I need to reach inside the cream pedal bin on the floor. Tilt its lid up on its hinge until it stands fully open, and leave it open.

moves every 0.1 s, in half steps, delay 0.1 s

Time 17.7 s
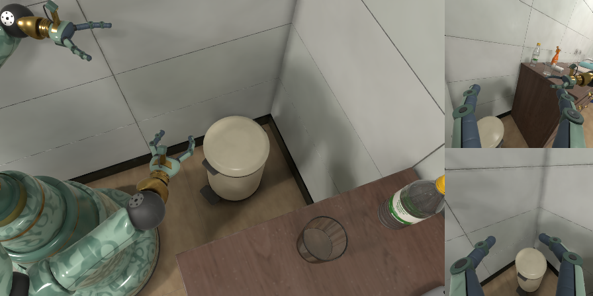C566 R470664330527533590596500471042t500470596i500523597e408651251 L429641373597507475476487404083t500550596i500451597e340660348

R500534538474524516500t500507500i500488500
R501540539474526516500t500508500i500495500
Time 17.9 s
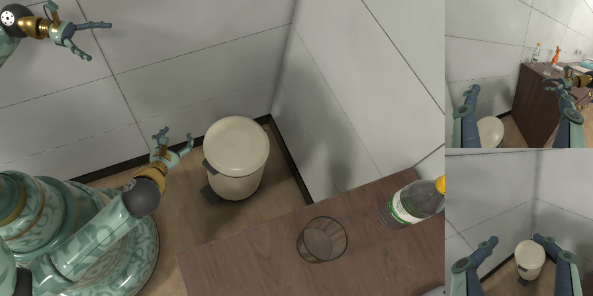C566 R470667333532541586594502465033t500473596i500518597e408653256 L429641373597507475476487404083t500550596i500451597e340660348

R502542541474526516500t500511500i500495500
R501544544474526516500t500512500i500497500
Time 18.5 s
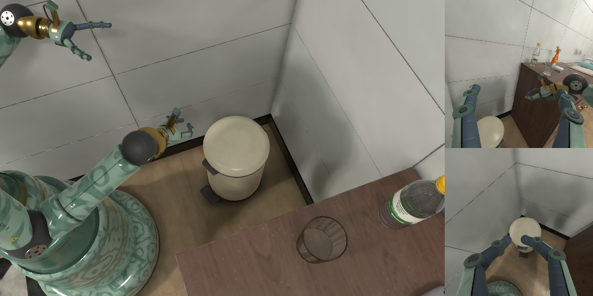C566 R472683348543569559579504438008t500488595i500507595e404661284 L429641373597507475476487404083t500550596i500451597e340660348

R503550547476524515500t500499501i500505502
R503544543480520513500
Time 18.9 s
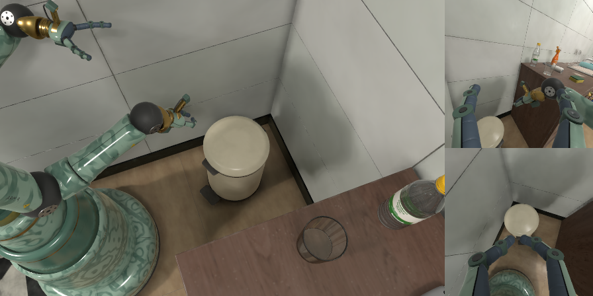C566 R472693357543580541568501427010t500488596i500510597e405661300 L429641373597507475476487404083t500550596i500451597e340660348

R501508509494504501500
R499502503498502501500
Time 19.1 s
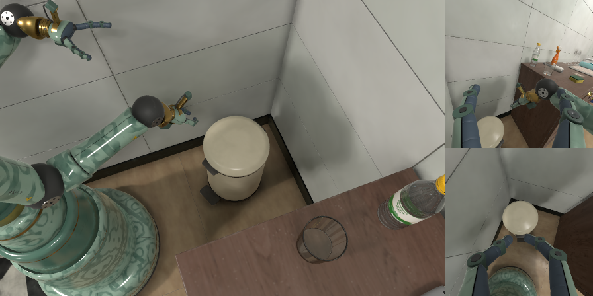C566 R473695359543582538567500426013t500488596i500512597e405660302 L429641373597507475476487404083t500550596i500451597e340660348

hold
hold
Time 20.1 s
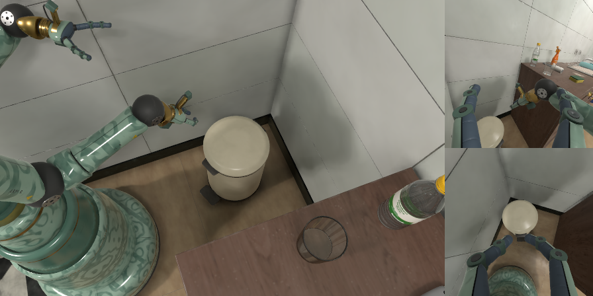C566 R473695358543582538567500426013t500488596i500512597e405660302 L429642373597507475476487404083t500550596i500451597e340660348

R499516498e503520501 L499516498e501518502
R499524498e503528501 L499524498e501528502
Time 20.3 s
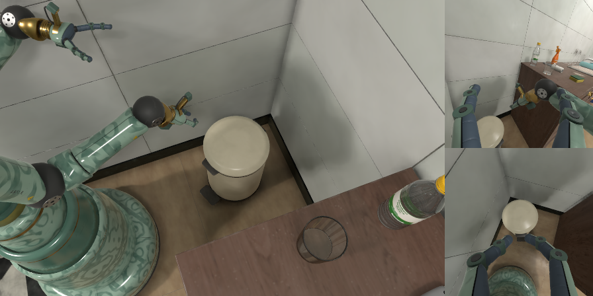C566 R472697358543582538567500426013t500488596i500512597e405662302 L429644373597507475476487404083t500550596i500451597e340662348

R499530498e501534502 L499530498e501534502
R499538498e501540502 L497538499e501540502
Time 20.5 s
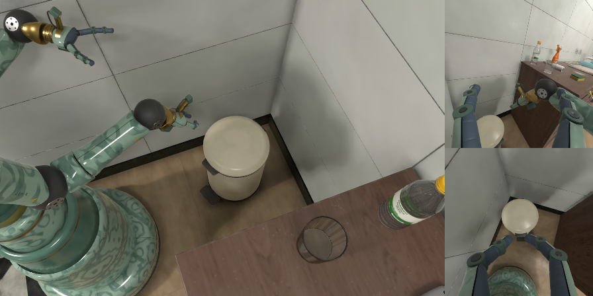C566 R473701358543582538567500426013t500488596i500512597e405666302 L429647373597507475476487404083t500550596i500451597e340666348

R499544498e501542502 L497544499e500542500
R499548498e501542502 L499548498e500542500
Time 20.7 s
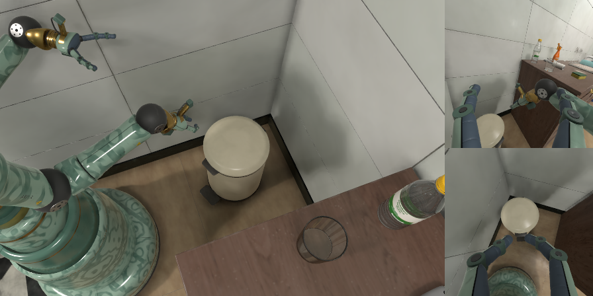C566 R473706358543582538567500426013t500488596i500512597e405671302 L429652373597507475476487404083t500550596i500451597e340670347

R499546498e501542502 L499546498e500542500
R499542498e502542503 L499542498e501542502
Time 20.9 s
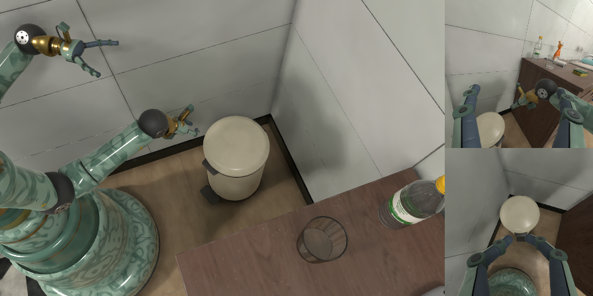C566 R473711358543582538567500426013t500488596i500512597e405675301 L429658373597507475476487404083t500550596i500451597e340675347

R499538498e502542503 L499538498e501542502
R499538498e502542503 L499538498e501542502
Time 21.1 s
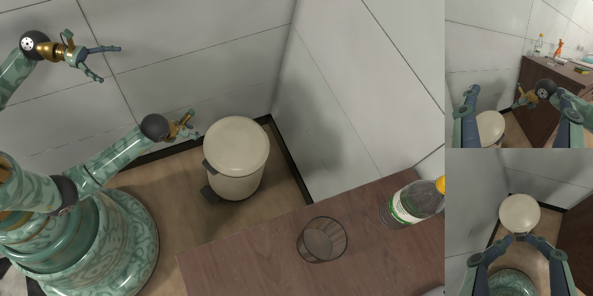C566 R473716358543582538567500426013t500488596i500512597e405680302 L429662373597507475476487404083t500550596i500451597e340680347

R498540501e502542503 L499540498e501542502
R498540501e504542502 L499542498e501542502
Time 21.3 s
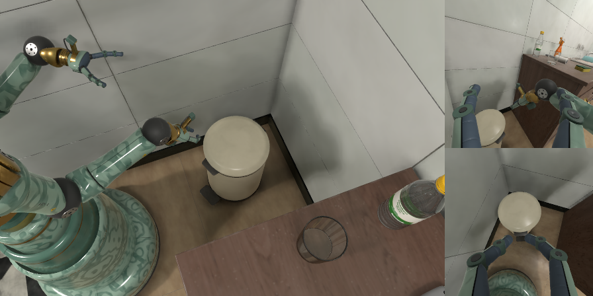C566 R472721358543582538567500426013t500488596i500512597e405684302 L429667373597507475476487404083t500550596i500451597e340685347

R499538498e503542501 L499540498e501542502
R499540498e501542502 L499540498e501542502
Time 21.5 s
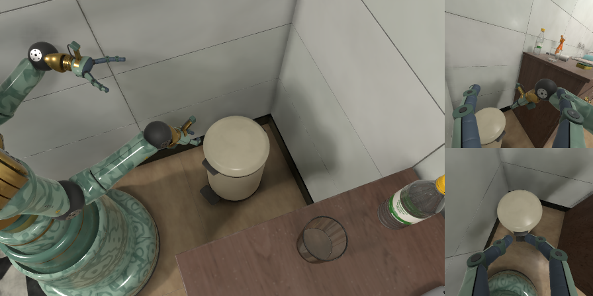C566 R472726358543582538567500426013t500488596i500512597e405689302 L429673373597507475476487404083t500550596i500451597e340689347

R499540498e502542503 L497538499e502542503
R499538498e502542503 L497536499e502542503
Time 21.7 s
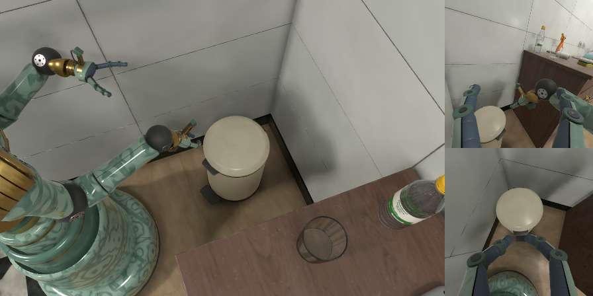C566 R472730358543582538567500426013t500488596i500512597e405694302 L429676373597507475476487404083t500550596i500451597e340694347

R499540498e502542503 L499540498e501542502
R499538498e502542503 L499540498e502542503
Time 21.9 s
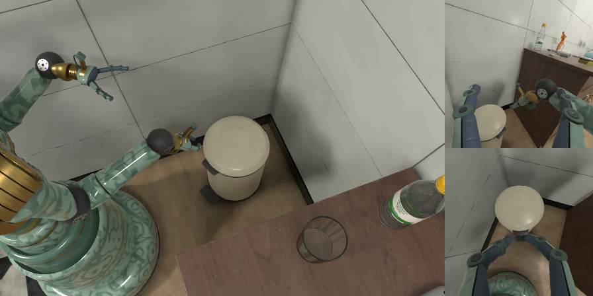C566 R472735358543582538567500426013t500488596i500512597e405698302 L429682373597507475476487404083t500550596i500451597e340699348

R499540498e502542503 L499540498e501542502
R499538498e502542503 L500538500e504542502
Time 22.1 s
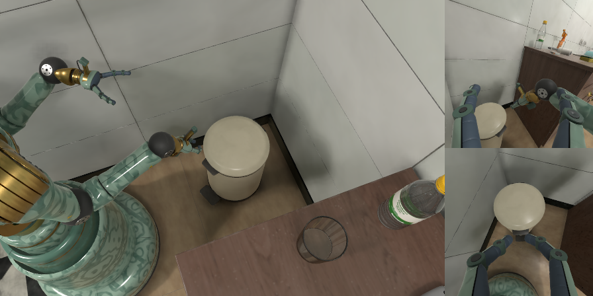C566 R472739358543582538567500426013t500488596i500512597e405703302 L429685373597507475476487404083t500550596i500451597e340703348

R499538498e502542503 L499540498e504542502
R500540500e504542502 L499542498e501542502
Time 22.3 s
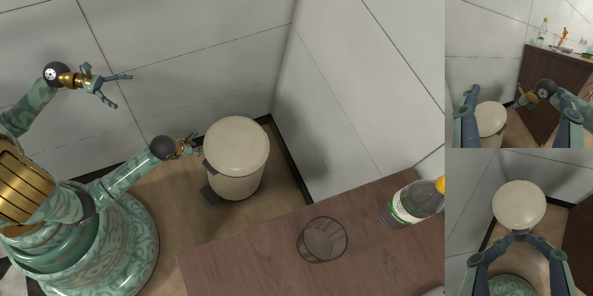C566 R472743358543582538567500426013t500488596i500512597e405708302 L429690373597507475476487404083t500550596i500451597e340708348

R500538500e504542502 L499538498498500501500e502542503
R499536498e502542503 L499536498e502542503
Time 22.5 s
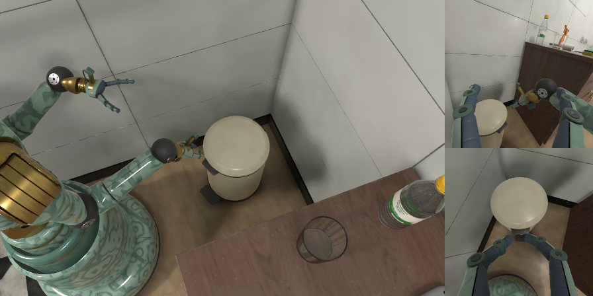C566 R473749358543582538567500426013t500488596i500512597e405712302 L429696373597508475477486404083t500550596i500451597e340713348

R499540498e501542502 L499540498e501542502
R499540498e502542503 L499538498e501542502
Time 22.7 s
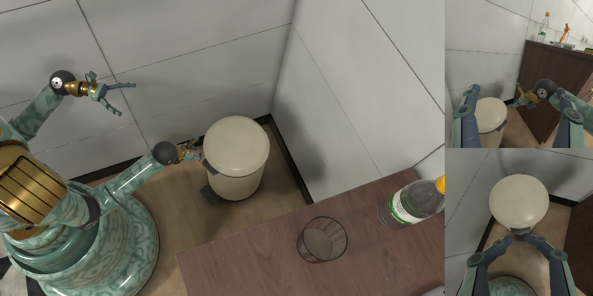C566 R472752358543582538567500426013t500488596i500512597e405717302 L429699373597508475477486404083t500550596i500451597e340717348

R499538498e502542503 L499538498e501542502
R499538498e502542503 L499540498e501542502
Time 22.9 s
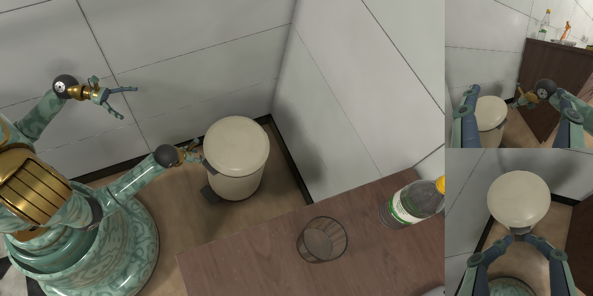C566 R472757358543582538567500426013t500488596i500512597e405722302 L429703373597508475477486404083t500550596i500451597e340722348

R500538500e502542503 L499538498502500499500e501542502
R500538500e502542503 L497538499e501542502
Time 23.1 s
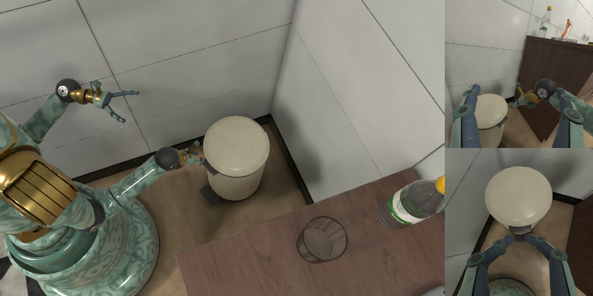C566 R473761358543582538567500426013t500488596i500512597e405726302 L429708373597507475477487404083t500550596i500451597e340727348

R498536501e501542502 L497536499e502542503
R497530499e501542502 L499530498e505542504
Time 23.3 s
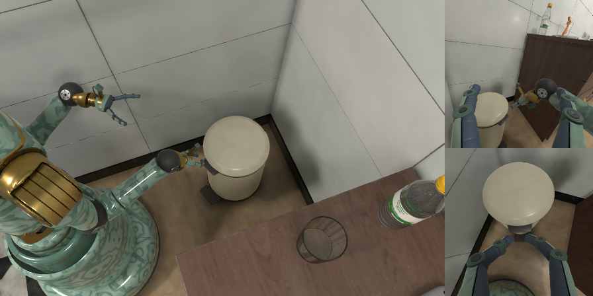C566 R472766358543582538567500426013t500488596i500512597e405731302 L429713373597507475477487404083t500550596i500451597e340731348

R499520498e501536502 L499522498e506536506
R500512500e502522503 L499512498e505522504
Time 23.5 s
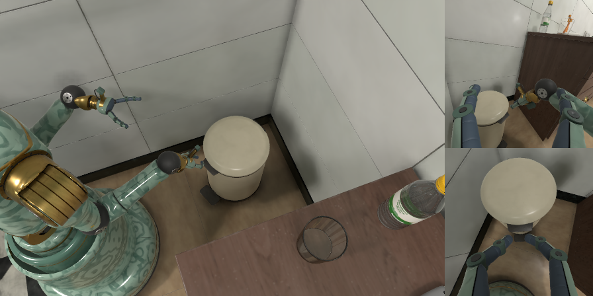C566 R472768358543582538567500426013t500488596i500512597e405735302 L429715373597507475476487404083t500550596i500451597e341736348

Re504508502
hold
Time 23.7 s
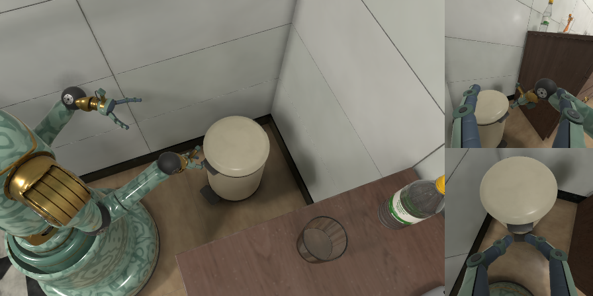C566 R473768358543582538567500426013t500488596i500512597e405736302 L429715373597507475476487404083t500550596i500451597e341737349

hold
hold
R499514498
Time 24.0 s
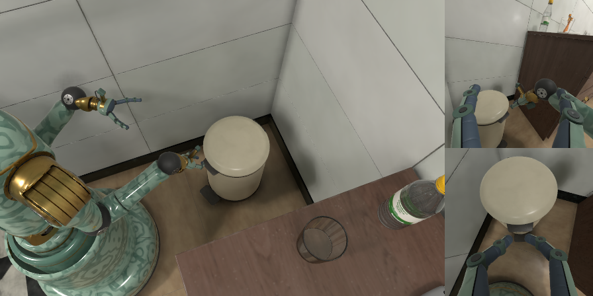C566 R473768358543582538567500426013t500488596i500512597e405736302 L429715373597507475476487404083t500550596i500451597e341737349

R499528498
R501550497
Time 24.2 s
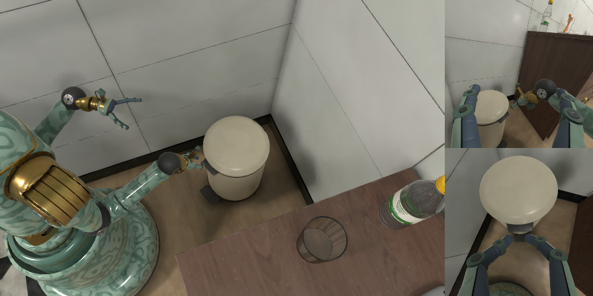C566 R472772358543582538567500426013t500488596i500512597e405736302 L429715373597507475476487404083t500550596i500451597e341737349

R501574497
R501592497
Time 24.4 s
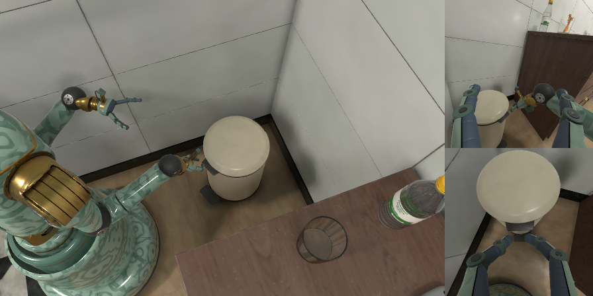C566 R473777358543582538567500426013t500488596i500512597e406736302 L429715373597507475476487404083t500550596i500451597e341737349

R502602499
R505600504
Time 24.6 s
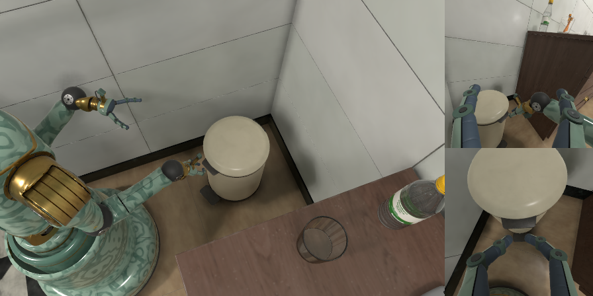C566 R473788358543582538567500426013t500488596i500512597e408736303 L429715373597507475477487404083t500550596i500451597e341737349

R507592507
R511576510
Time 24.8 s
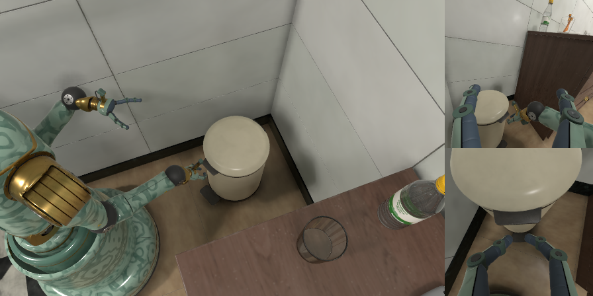C566 R474799359543582538567500426013t500488596i500512597e413736307 L429715373597507475477487404083t500550596i500451597e341737349

R515556512
R517534516
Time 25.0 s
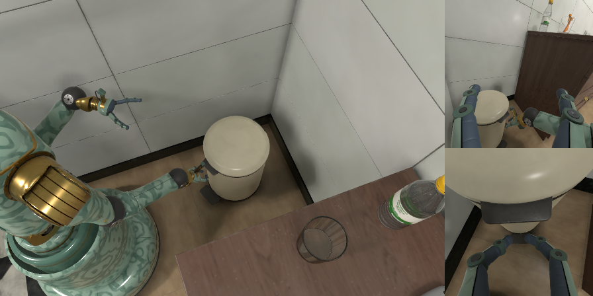C566 R475806360543582538567500426013t500488596i500512597e418735311 L429715373597507475477487404083t500550596i500451597e341737349

R517516516
R513498513
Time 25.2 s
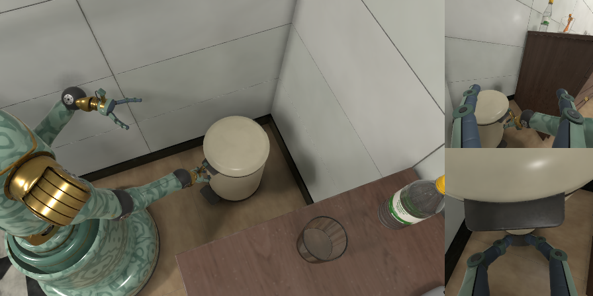C566 R477810362543582538567500426013t500488596i500512597e423734314 L429715373597507475477487404083t500550596i500451597e341737349

R510482508
R506470506
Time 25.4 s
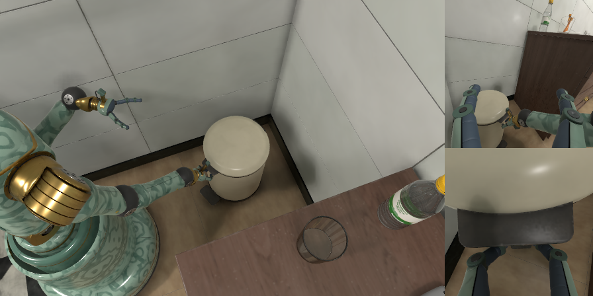C566 R479809363543582538567500426013t500488596i500512597e423734314 L429715373597507475477487404083t500550596i500451597e341737349

R504460502
R501444502502500499500
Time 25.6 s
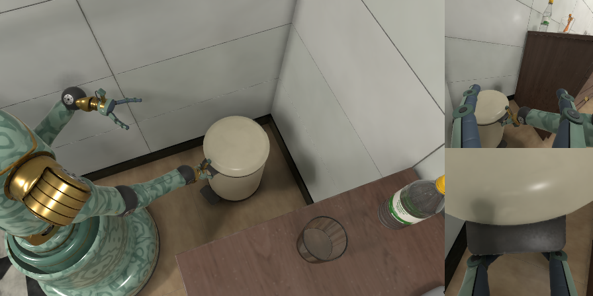C566 R480804364543582538567500426013t500487596i500512597e421734313 L429715373597507475476487404083t500550596i500451597e341737348

R501426502503500498500e469508472
R505410504504500495500e474506476
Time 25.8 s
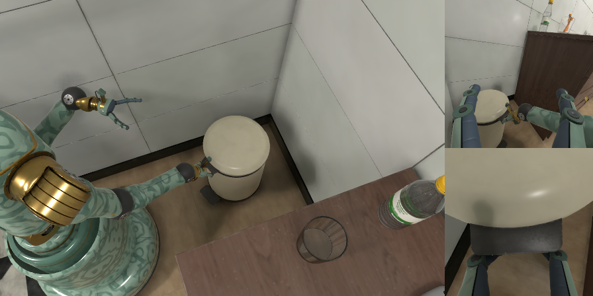C566 R480799364543581539567500426013t500487596i500512597e417735310 L429715373597507475476487404083t500550596i500451597e341737348

R511400510504500495500e481504488
R518396517504500495500e495500503
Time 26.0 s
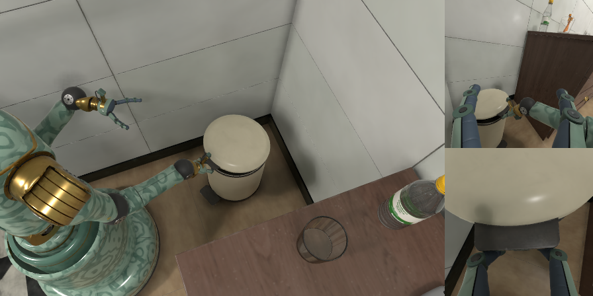C566 R480789365545580540567500426013t500487596i500512597e415736308 L429715373597507475476487404083t500550596i500451597e341737349

R525396522504500495500e508498514
R532400529506500494500e522494524
